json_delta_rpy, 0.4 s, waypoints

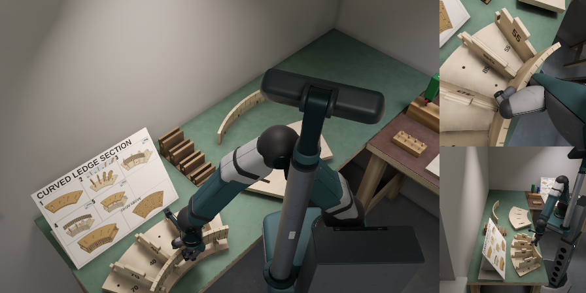R 49 455 88, -30 55 -78, 40 -68 -62, 0, tips 45 44 79, 19 35 75, 6 36 72. Base. Camera -576 338 1322, 66 -1 -75, -2 -100 0

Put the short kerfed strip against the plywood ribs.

{"arm": {"position": {"x": 0.1, "y": 0.2, "z": -10.7}, "thumb": {"thumb_x": -4.9, "thumb_y": 2.1, "thumb_z": -1.9}, "index": {"index_x": 0.3, "index_y": 0.0, "index_z": -0.8}, "middle": {"middle_x": -0.3, "middle_y": 0.0, "middle_z": 0.1}}, "base": {"forward": 0.1, "left": 0.0, "turn_left": 0.0}}
